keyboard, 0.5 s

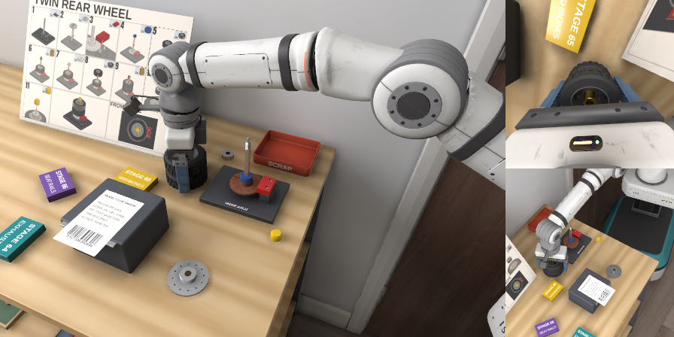R -116 472 561, 0 100 0, -5 0 100, 90. Camera 492, 3 63 77, 100 -4 0

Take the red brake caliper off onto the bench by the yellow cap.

> r22 z5
